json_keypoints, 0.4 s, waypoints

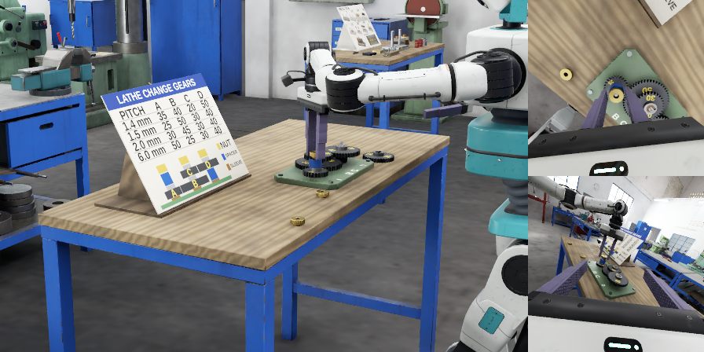R 366 -179 1036, 56 82 -7, 81 -54 22, 128. L 519 126 941, 0 0 -100, 83 -56 0, 39. Base. Camera -395 2007 1441, 48 -84 -26, -87 -50 0
{"right": {"points": [298.5, -277.6, 1043.9, 305.9, -138.9, 1019.4, 426.3, -218.7, 1051.8]}, "left": {"points": [518.9, 126.6, 1060.5, 543.9, 110.0, 940.7, 494.9, 142.7, 940.4]}, "base": [0.0, 0.0, 0.000]}

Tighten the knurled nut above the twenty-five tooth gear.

{"right": {"points": [298.2, -277.1, 1044.1, 306.0, -138.5, 1019.5, 426.2, -218.5, 1052.0]}, "left": {"points": [519.2, 126.6, 1061.4, 538.8, 120.4, 941.5, 500.9, 132.5, 941.3]}, "base": [-0.5, 0.0, 0.000]}
